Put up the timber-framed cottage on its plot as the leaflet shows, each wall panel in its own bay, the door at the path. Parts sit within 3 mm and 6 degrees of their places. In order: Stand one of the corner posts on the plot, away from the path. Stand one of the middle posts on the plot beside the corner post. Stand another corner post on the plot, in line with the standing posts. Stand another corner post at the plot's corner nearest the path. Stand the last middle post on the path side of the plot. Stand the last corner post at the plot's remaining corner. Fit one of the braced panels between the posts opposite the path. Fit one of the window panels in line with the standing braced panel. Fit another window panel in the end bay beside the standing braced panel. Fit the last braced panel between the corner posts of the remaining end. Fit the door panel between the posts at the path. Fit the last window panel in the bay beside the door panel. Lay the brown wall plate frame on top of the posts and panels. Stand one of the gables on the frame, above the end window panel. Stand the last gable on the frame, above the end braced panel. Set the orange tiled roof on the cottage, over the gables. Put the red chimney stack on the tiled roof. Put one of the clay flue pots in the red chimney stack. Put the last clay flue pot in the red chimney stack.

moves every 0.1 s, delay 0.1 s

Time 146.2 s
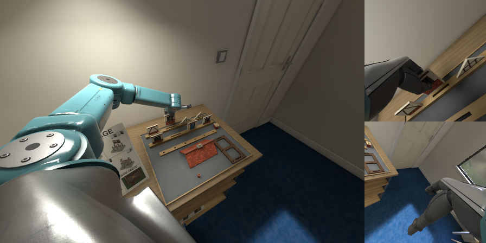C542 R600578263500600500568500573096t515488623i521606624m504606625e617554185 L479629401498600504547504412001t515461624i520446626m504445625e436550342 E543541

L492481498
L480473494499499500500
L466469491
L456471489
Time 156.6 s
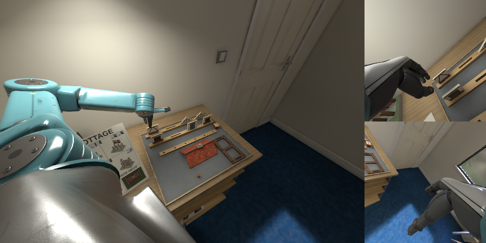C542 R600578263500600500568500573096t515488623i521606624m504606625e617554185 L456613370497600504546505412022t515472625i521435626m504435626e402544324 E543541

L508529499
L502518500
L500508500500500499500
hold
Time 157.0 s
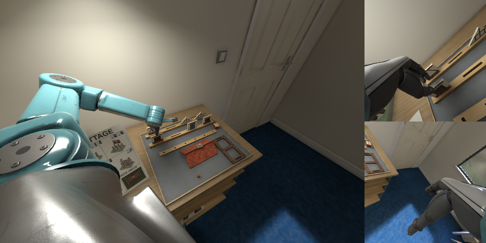C542 R600578263500600500568500573096t515488623i521606624m504606625e617554185 L462625370497600504547505412022t515472625i521435626m504435626e411545331 E543541

hold
hold
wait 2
L500508500
L500516500
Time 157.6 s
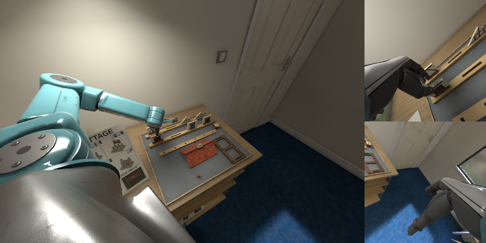C542 R600578263500600500568500573096t515488623i521606624m504606625e617554185 L462626370498600504547504412022t515472625i521435626m504435626e411545331 E543541

L500522500
L500523500
L500522500
L500518500
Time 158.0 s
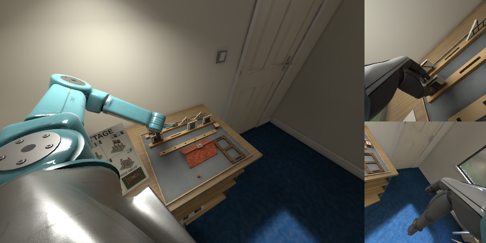C542 R600578263500600500568500573096t515488623i521606624m504606625e617554185 L462634370498600504547504412022t515472625i521435626m504435626e414547333 E543541

L500510500
hold
hold
hold
Lt501494500i500507500m500506500
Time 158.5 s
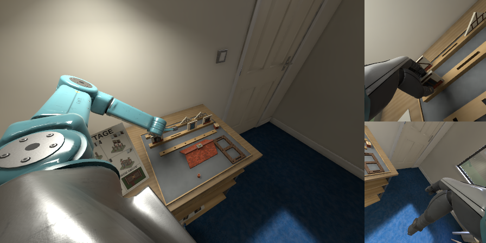C542 R600578263500600500568500573096t515488623i521606624m504606625e617554185 L462639370498600504547504412022t515472625i521435626m504435626e417549334 E543541

hold
Lt500494500i500507500
Lt500495500i500507500m500506500
Lt500495500i500507500m500506500
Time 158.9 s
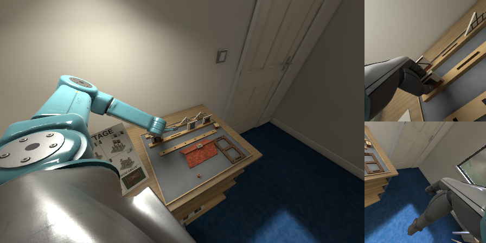C542 R600578263500600500568500573096t515488623i521606624m504606625e617554185 L462639370498600504547504412010t515466625i521442626m504440626e417549334 E543541

Lt500495500i500507499m500506500
Lt500498500i500504499m500506500
Lt500494498i499505498m500501499
Lt501489496i499508497m500502498
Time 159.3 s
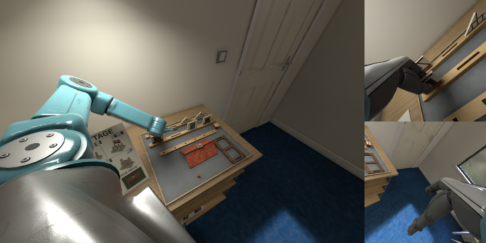C542 R600578263500600500568500573096t515488623i521606624m504606625e617554185 L462639370498600504547504412003t515464625i522447626m504446626e417549334 E543541

Lt502484494i499510496m500502497
L500497500
L500491500i499511496m501504498
L500484500t501486495
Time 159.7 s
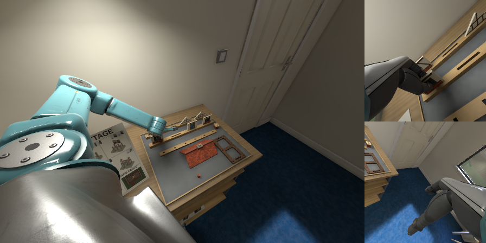C542 R600578263500600500568500573096t515488623i521606624m504606625e617554185 L462638370498600504547504412001t515462624i522447626m504445625e416549334 E543541

L500478500
L500477500
L500480500
L500488500
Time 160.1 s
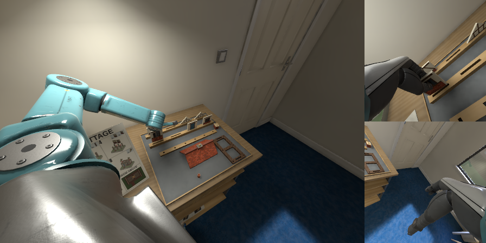C542 R600578263500600500568500573096t515488623i521606624m504606625e617554185 L462629370498600504547504412001t515463624i522447626m505445625e413547332 E543541

L500495500
hold
hold
L500500500
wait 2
L499491500
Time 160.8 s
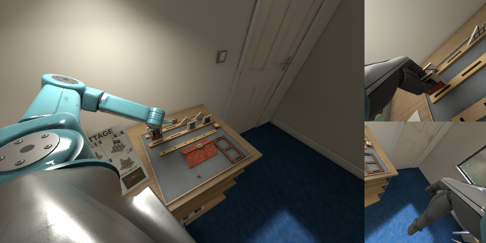C542 R600578263500600500568500573096t515488623i521606624m504606625e617554185 L462627370498600504547504412001t515463624i522447626m505445625e411546331 E543541

L497480500
L490467498500497500500
L481459497500494500500t503486495
L471459495500492500500
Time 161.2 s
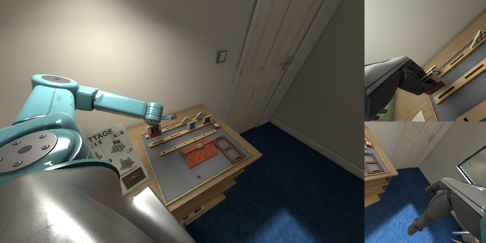C542 R600578263500600500568500573096t515488623i521606624m504606625e617554185 L460619369498600504549504413001t515463624i522447626m505445625e407545328 E543541

L462463493500489500500
L455468492500487500500e471503466
L451473492500485500500e475506465
L449479491500484501500e477508465
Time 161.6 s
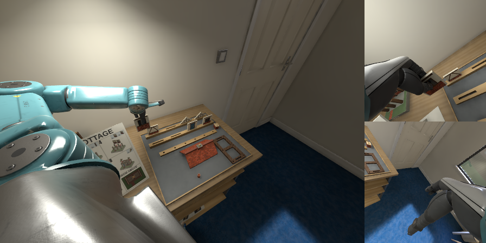C542 R600578263500600500568500573096t515488623i521606624m504606625e617554185 L444602367498600504561504421001t515463624i522447626m505445625e395544315 E543541

L447483491500483501500
L446487491500483501500
L446489491500483501500
L446491490500482501500e488493470
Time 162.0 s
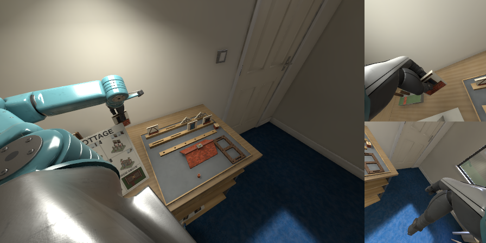C542 R600578263500600500568500573096t515488623i521606624m504606625e617554185 L422595363497600503579504438001t515463624i522447626m505445625e386547300 E543541

L445493489500481501500e490483473
L444494489501481501500
L445496490501481501500
L445498489500481501500
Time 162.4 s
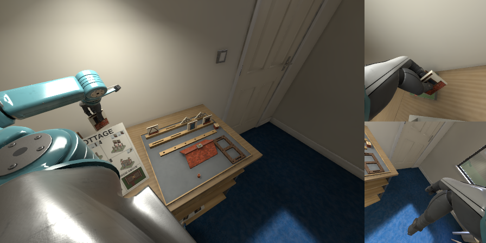C542 R600578263500600500568500573096t515488623i521606624m504606625e617554185 L398592359496600503592505462001t515463624i522447626m505445625e381543288 E543541

L445499489500481501500
L445500488501481501500
L445502488501480501500e499503491
L446504487500480501500
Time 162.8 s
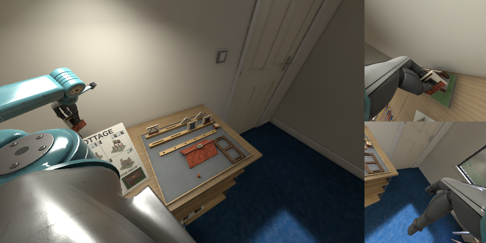C542 R600578263500600500568500573096t515488623i521606624m504606625e617554185 L374591354494600502599506489001t515463624i522447626m505445625e380542280 E543541

L447505487500481501500
L447506487500481502500
L446508486500480502500
L447510486501480501500
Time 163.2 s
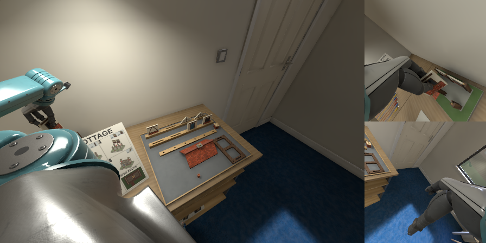C542 R600577263500600500568500573096t515488623i521606624m504606625e617554185 L351592348493600500598506519001t515463624i522447626m505445625e380542279 E543541

L449513486501481501500
L452519487500482502500
L457524488500485502500
L473524493500491502500
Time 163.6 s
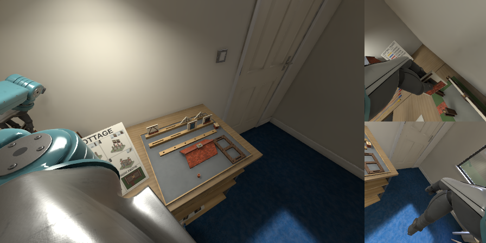C542 R600577263500600500568500573096t515488623i521606624m504606625e617554185 L329598341493600498588507546001t515463624i522447626m505445625e381544286 E543541

L489520498500496501500
L499512500
hold
hold
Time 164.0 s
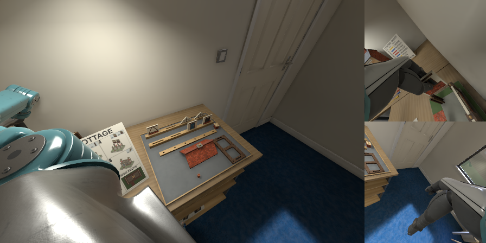C542 R600577263500600500568500573096t515488623i521606624m504606625e617554185 L322606339493600497584508554001t515463624i522447626m505445625e382548291 E543541

hold
hold
L500502500500501501500
L499504499
L499506499
